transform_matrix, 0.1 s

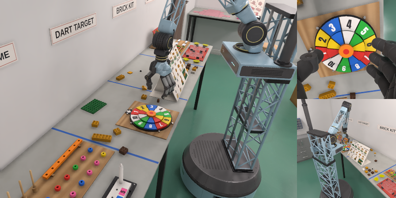R 579 208 166, 0 1 -100, -81 58 0, 89, tips 0 -57 175, 30 55 178, 0 55 178, -30 55 178. Base. Camera 674 1365 826, -3 -85 -53, -100 0 6
matrix: -0.584 -0.811 0.002 0.579 -0.811 0.584 0.010 0.208 -0.009 0.005 -1.000 0.166; gripper: 0.089; thumb: 0.000 -0.057 0.175; index: 0.030 0.055 0.178; middle: 0.000 0.055 0.178; ring: -0.030 0.055 0.178
base: 0.000 0.000 0.000

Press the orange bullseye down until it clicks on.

matrix: -0.585 -0.811 -0.005 0.570 -0.811 0.585 0.008 0.195 -0.004 0.009 -1.000 0.177; gripper: 0.090; index: 0.030 0.056 0.178; ring: -0.030 0.056 0.178
